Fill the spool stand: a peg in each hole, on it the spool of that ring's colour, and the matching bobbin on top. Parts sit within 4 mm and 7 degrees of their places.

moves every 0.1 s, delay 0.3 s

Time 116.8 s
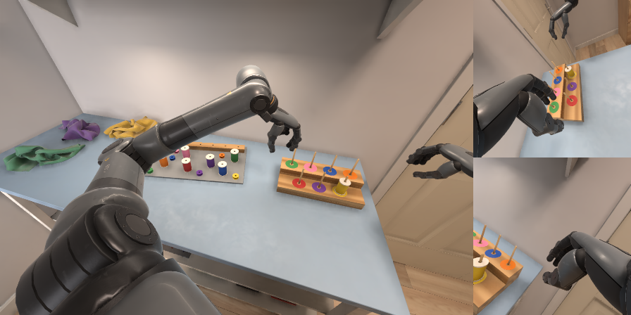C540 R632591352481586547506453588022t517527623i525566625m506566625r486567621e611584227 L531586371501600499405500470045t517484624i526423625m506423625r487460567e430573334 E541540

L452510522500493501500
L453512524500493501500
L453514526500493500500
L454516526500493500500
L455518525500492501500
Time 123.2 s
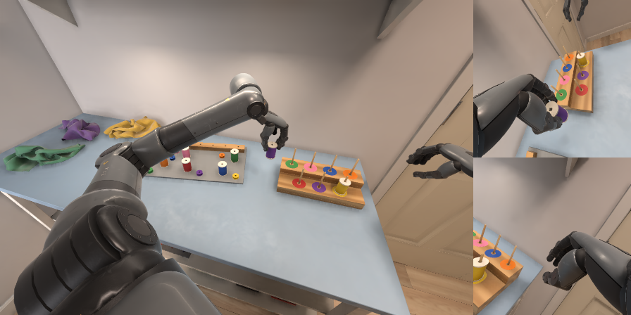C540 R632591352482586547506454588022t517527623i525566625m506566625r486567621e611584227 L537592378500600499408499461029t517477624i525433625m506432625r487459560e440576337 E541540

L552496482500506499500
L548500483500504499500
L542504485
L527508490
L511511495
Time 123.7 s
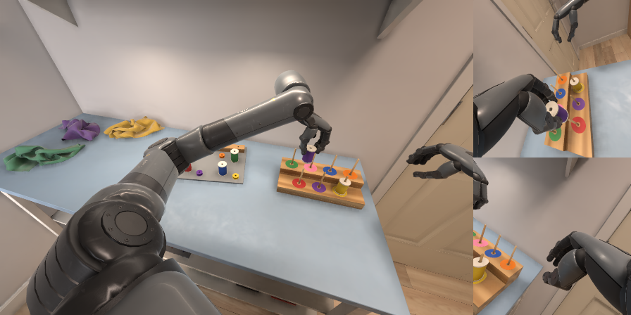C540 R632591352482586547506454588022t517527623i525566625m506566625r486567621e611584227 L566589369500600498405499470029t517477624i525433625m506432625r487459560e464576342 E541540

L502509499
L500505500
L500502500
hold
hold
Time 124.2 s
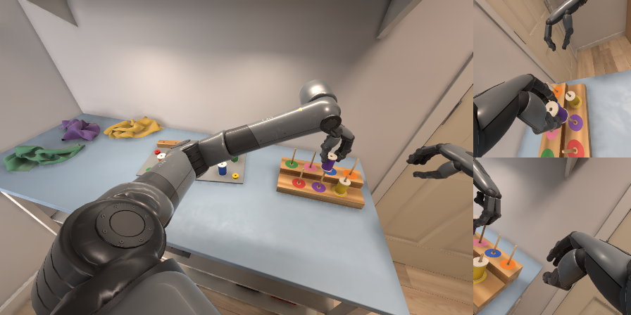C540 R632591352482586547506454588022t517527623i525566625m506566625r486567621e611584227 L576593365501600498404500470029t517477624i525433625m506432625r487459560e470578341 E541540

hold
L500504500
L501509499499500501500
L501510499
L501509500
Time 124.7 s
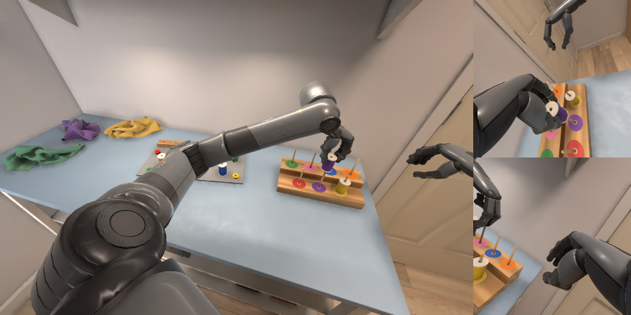C540 R632591352481586547506453588022t517527623i525566625m506566625r486567621e611584227 L576594365501600498404500470029t517477624i525433625m506432625r487459560e470578341 E541540

L500510500
L499513499
L500519499
L500525500
L500529500
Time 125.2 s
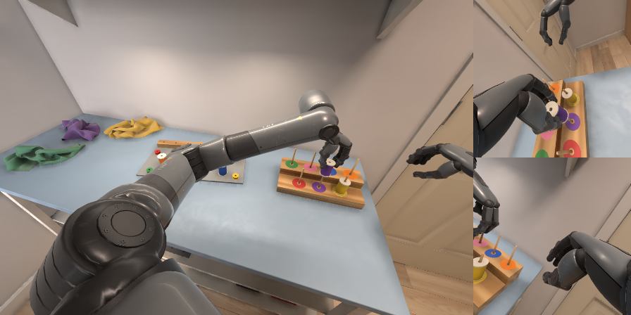C540 R632591352481586547506453588022t517527623i525566625m506566625r486567621e611584227 L576600365500600497404499470029t517477624i525433625m506432625r487459560e470581340 E541540

L500528499
L500522499
L500514500
L499507500
L499503500t501495499m500503499
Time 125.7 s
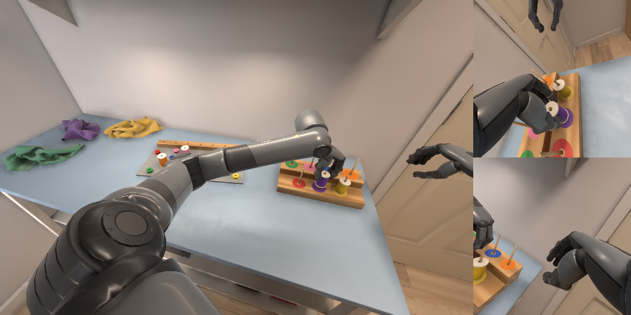C540 R632591352481586547506454588022t517527623i525566625m506566625r486567621e611584227 L576614365500600497404499470029t517477624i525433625m506432625r487459560e468586338 E541540

Lt500498500i500501500m500501500
L500500500t500501500i500499500m500499500
Lt500501500i500498500m500498500
Lt500502500i500498500m500498500
Lt500502500i500497500m500497500
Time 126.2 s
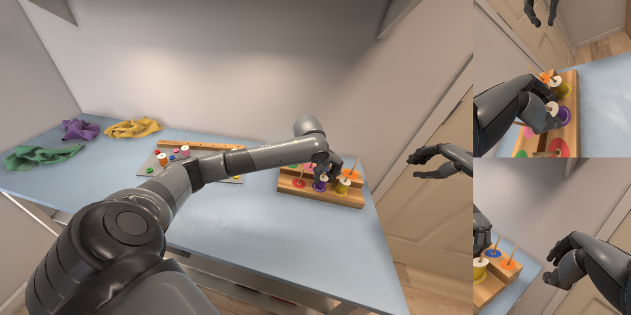C540 R632591352481586547506453588022t517527623i525566625m506566625r486567621e611584227 L576616365500600497404499470030t517478624i525432625m506432625r487459560e468587338 E541540

Lt500505500i501493500m500494500r500500501
Li501492500m500493500r500501504
Lr500501505
Li500498500r500500505
Lr500500503
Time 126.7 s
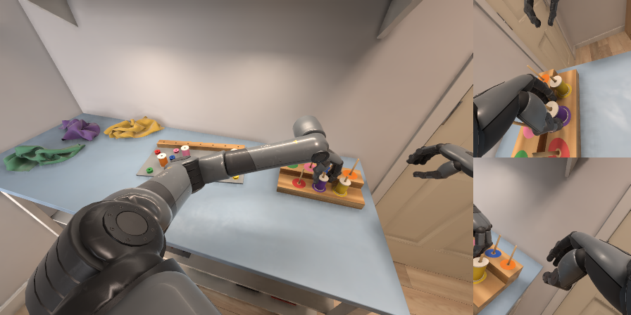C540 R632591352481586547506453588022t517527623i525566625m506566625r486567621e611584227 L576616365500600497404499470042t516483624i526425625m506425625r487459561e468587338 E541540

Lr500500502
hold
hold
L500493500
L500483500
L500470500
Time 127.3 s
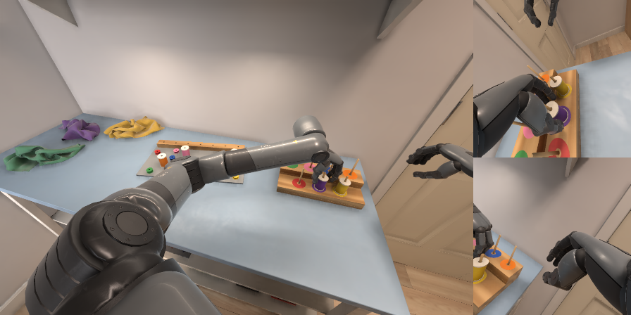C540 R632591352481586547506453588022t517527623i525566625m506566625r486567621e611584227 L576616365500600497404499470045t516484624i526423625m506423625r487460566e468587338 E541540

L497460500
L486458503
L472464506
L459476510500498500500
L451487512500496500500
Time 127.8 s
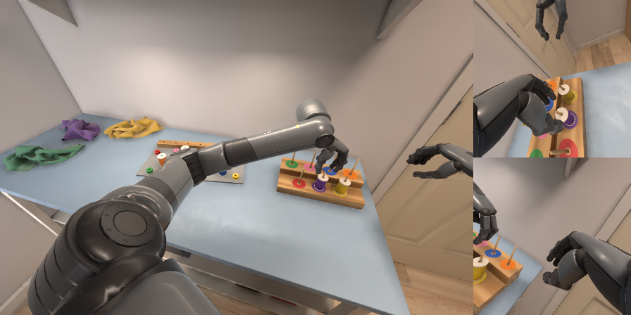C540 R632591352481586547506453588022t517527623i525566625m506566625r486567621e610584227 L572598366500600497404499470045t516484624i526423625m506422625r487460566e467581340 E541540

L448496512500496500500
L447500512500496501500
L448503511500497501500e453492488
L448504512500497501500
L447504512500497501500
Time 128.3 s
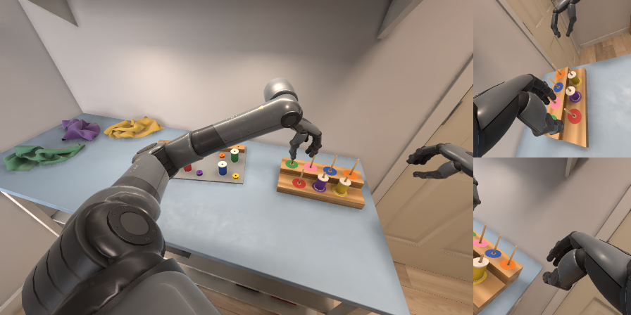C540 R632591352481586547506453588022t517527623i525566625m506566625r486567621e611584227 L548593371500600498406500465045t516484624i526423625m506422625r487460567e446578338 E541540

L447504512500497500500
L448504512500497500500
L448505512500497501500
L448504512500497501500
L448504512500497501500
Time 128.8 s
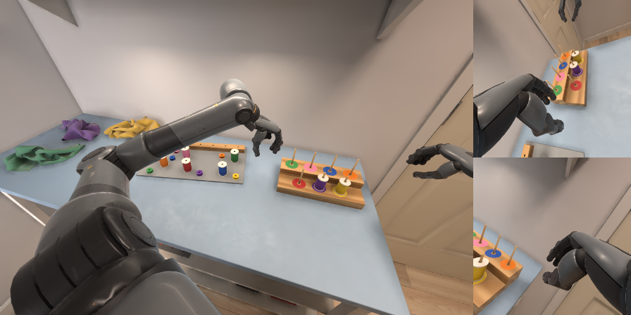C540 R632591352481586547506453588022t517527623i525566625m506566625r486567621e611584227 L520595377501600499409500460045t516484624i526423625m506422625r487460566e422574328 E541540

L448504512500497501500
L448504513500497501500
L448505513500497501500
L448505513500496500500
L447506512500495500500
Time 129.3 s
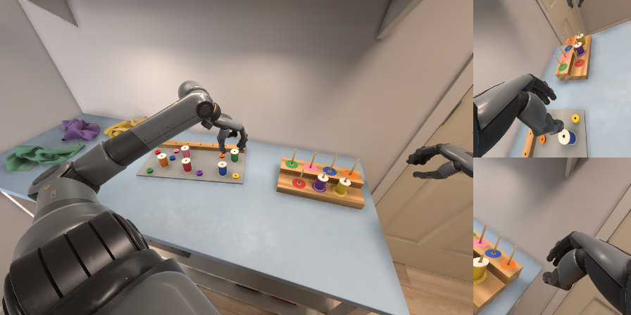C540 R632591352481586547506453588022t517527623i525566625m506566625r486567621e611584227 L491597383500600500411500455045t516484624i526423625m506422625r487460566e409577314 E541540

L448508512500495501500
L449512512500496501500
L452517511
L460523509
L470527507
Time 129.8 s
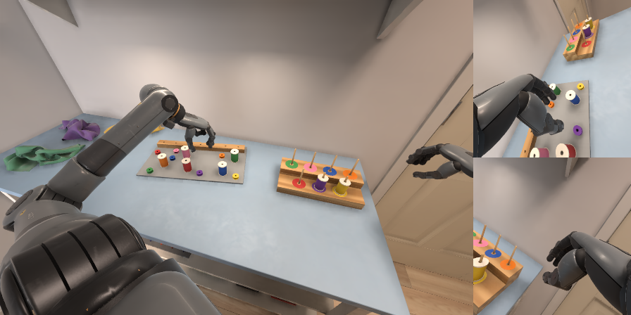C540 R632591352481586547506453588022t517527623i525566625m506566625r486567621e611584227 L463601390501600500415501448045t516484624i526423625m506422625r487460567e404583304 E541540

L484523504
L495516501
L500509500
L501505500
hold
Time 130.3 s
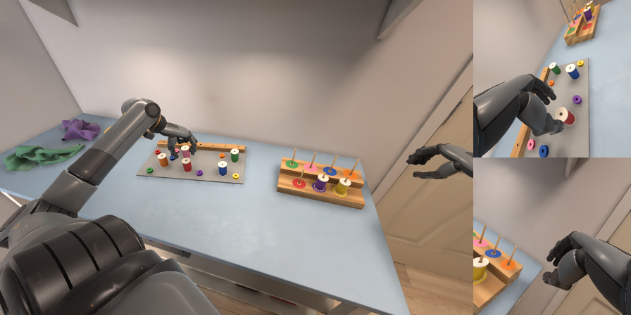C540 R632591352481586547506454588022t517527623i525566625m506566625r486567621e611584227 L450613393500600500415500448045t516484624i526423625m506422625r487460567e404587299 E541540

L500500500
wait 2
L500503499
L500508499
L500514499
L500517499
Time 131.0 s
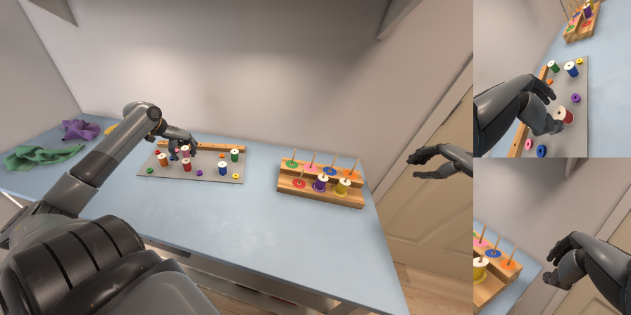C540 R632591352481586547506453588022t517527623i525566625m506566625r486567621e611584227 L450614393500600500415500448045t516484624i526423625m506422625r487460567e404587299 E541540

L500516500
L500511500
L500505500
L500502499
hold
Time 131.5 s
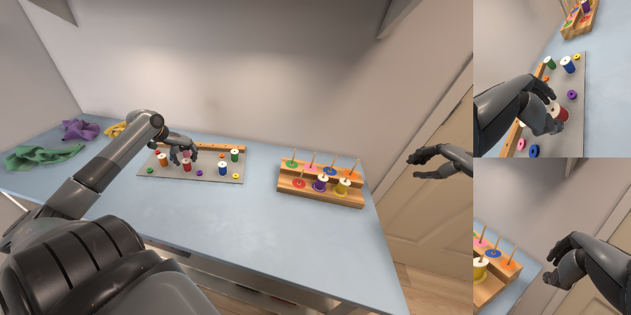C540 R632591352481586547506454588022t517527623i525566625m506566625r486567621e611584227 L450621393500600500415500448045t516484624i526423625m506422625r487460567e405589298 E541540

Lt500497500i500504500m500503500
Lt500495500i499506500m500506500
Lt500494500i499506500
Lt500495500i499506500m500506500
Lt500495500i499506500m500506500
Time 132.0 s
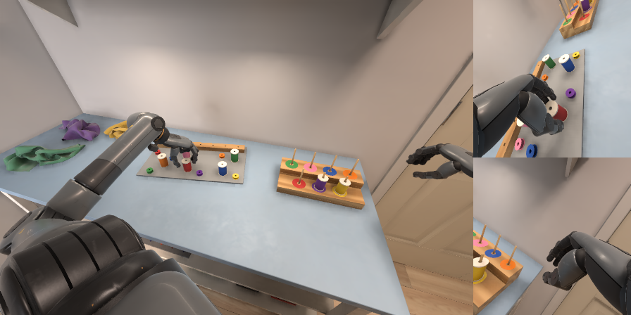C540 R632591352481586547506453588022t517527623i525566625m506566625r486567621e611584227 L450622393500600500415500448042t516483624i526425625m506424625r487460567e405590298 E541540

Lt500495500i499507500m500506500
Lt500499499i500502499m500501499
Lt501495499i500503499m500502499r500500499
L500499500t501493499r500500497
L500493500t501493499
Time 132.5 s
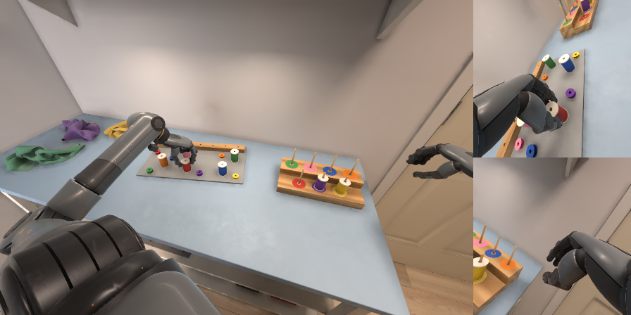C540 R632591352481586547506453588022t517527623i525566625m506566625r486567621e611584227 L450622393500600500415500448029t516478624i525433625m506432625r487460567e405590298 E541540

L500484500m500503499r500500497
L500475500i500504499r500500497
L500470500
L500473500
L500480500r500499498
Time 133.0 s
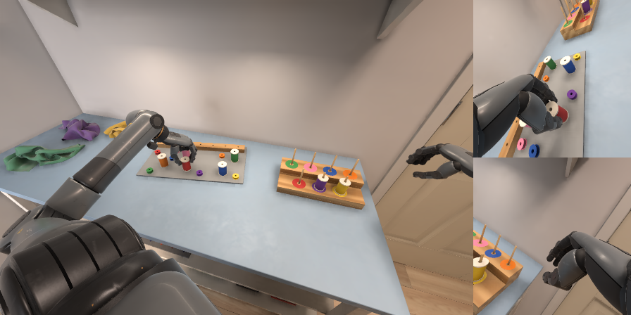C540 R632591352481586547506454588022t517527623i525566625m506566625r486567621e611584227 L450618392500600500415500448029t517477624i525432625m506431625r487460563e404588299 E541540

L500490500
L500497500
hold
hold
L502492500
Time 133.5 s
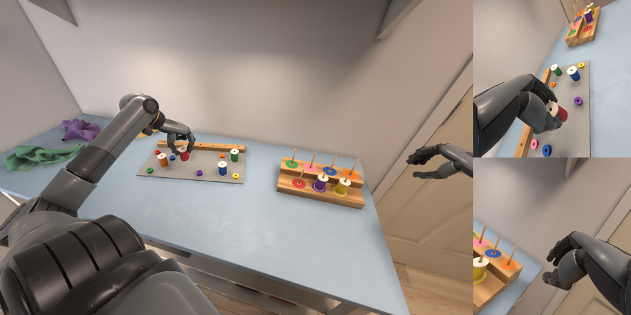C540 R632591352481586547506453588022t517527623i525566625m506566625r486567621e611584227 L450607393500600500415500448029t517477624i525433625m506432625r487459560e404585301 E541540

L506483500
L517475500
L530471499
L543474499500502500500e505484519
L551481499500504500500
L554487498500504500500
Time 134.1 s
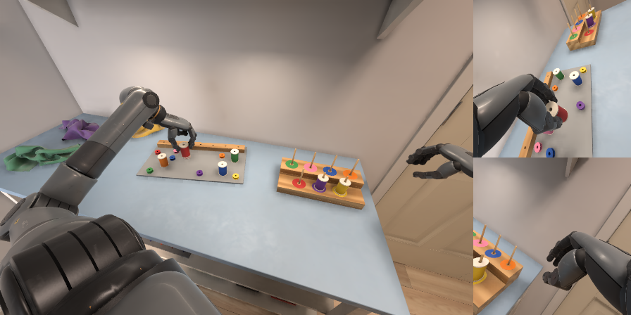C540 R632591352482586547506453588022t517527623i525566625m506566625r486567621e611584227 L455599393500600500415500448029t517477624i525433625m506432625r487459560e405582305 E541540

L554490498500504499500
L555492497500504499500
L556492495500504499500
L555492493500504499500
L555493491500503499500
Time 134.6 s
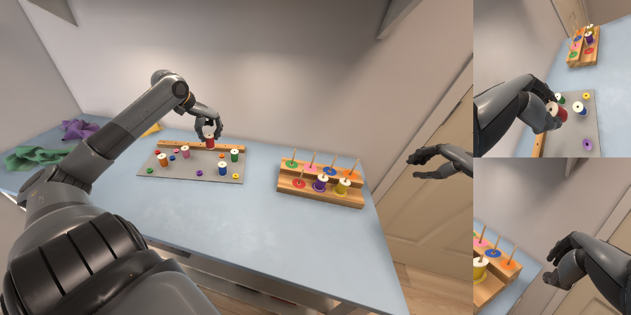C540 R632592352482586547506454588022t517527623i525566625m506566625r486567621e611584227 L483591392500600500412500453029t517477624i525433625m506432625r487459560e411573318 E541540

L555493488500503499500
L554492486500504499500
L554492483501504499500
L553493481501504499500
L553493479500504499500
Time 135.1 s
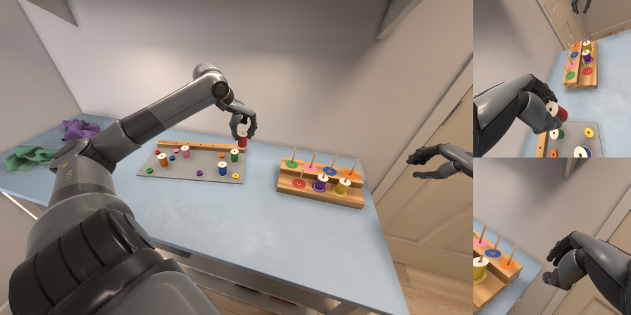C540 R632591352482586547506454588022t517527623i525566625m506566625r486567621e611584227 L512587387500600499409499459029t517477624i525433625m506432625r487459560e423567331 E541540

L552494478500504499500
L552497477500504499500
L550503477500505499500
L543512480
L533521485
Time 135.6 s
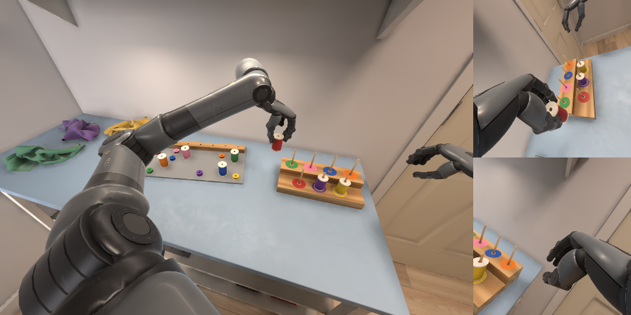C540 R632592352482586547506454588022t517527623i525566625m506566625r486567621e611584227 L541583377500600499406500466029t517477624i525433625m506432625r487459560e443570340 E541540

L519522491
L506518496
L500511499
L499505500
L500501500
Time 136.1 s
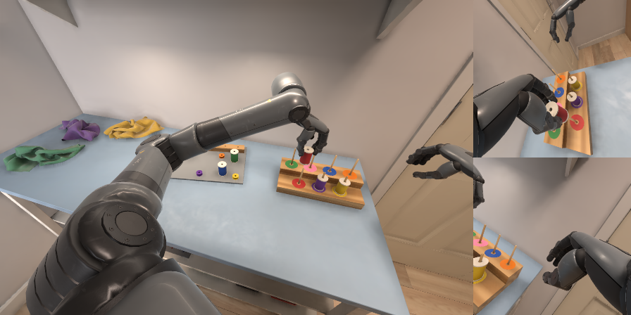C540 R632592352481586547506454588022t517527623i525566625m506566625r486567621e611584227 L559592369500600499405500470029t517477624i525433625m506432625r487459560e453575341 E541540

hold
hold
hold
L501504501
L502508501
L502510501
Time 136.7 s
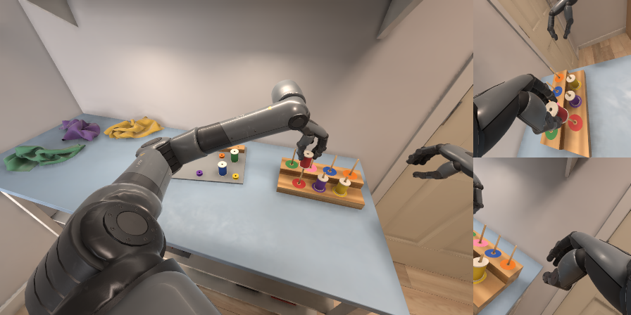C540 R632592352481586547506454588022t517527623i525566625m506566625r486567621e611584227 L559594369501600499405500470029t517477624i525433625m506432625r487459560e453576341 E541540

L501509501
L500510500
L499513499
L500520499
L500526499
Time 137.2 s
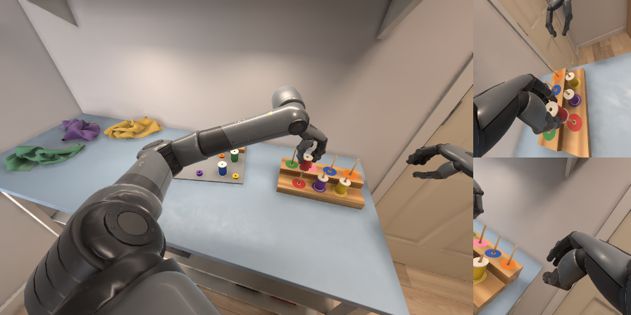C540 R632592352481586547506454588022t517527623i525566625m506566625r486567621e611584227 L560599370500600499405500470029t517477624i525433625m506432625r487459560e453578341 E541540

L500528499
L499527500
L500521499
L500514499
L500507499
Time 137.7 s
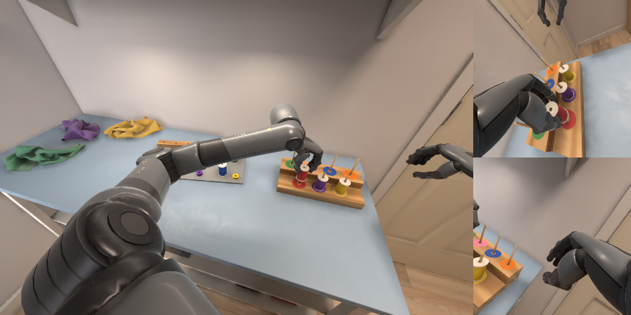C540 R632592352481586547506454588022t517527623i525566625m506566625r486567621e611584227 L560612370500600499405500470029t517477624i525433625m506432625r487459560e452583338 E541540

L500503500t500496499i500502499m500502499
L500501500t500499500i500501500m500501500
L500501500t500501500i500499500m500499500
Lt500501500i500499500m500498500
Lt500502500i500498500m500498500
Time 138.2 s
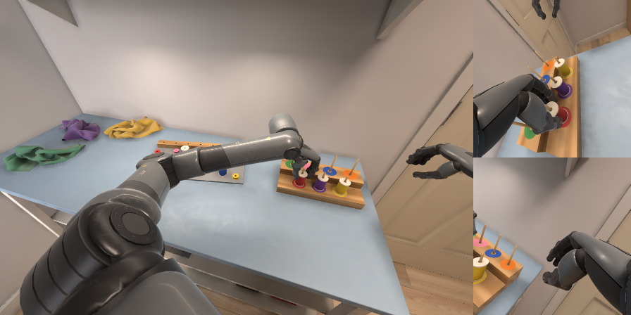C540 R632591352481586547506453588022t517527623i525566625m506566625r486567621e611584227 L560616369500600499405500470030t516478624i525433625m506432624r487459560e451584337 E541540

Lt500502500i500497500m500497500
Lt500505500i501493500m500494500r500500501
Li501492500m500494500r500501504
Lr500501505
Lm500498500r500501505
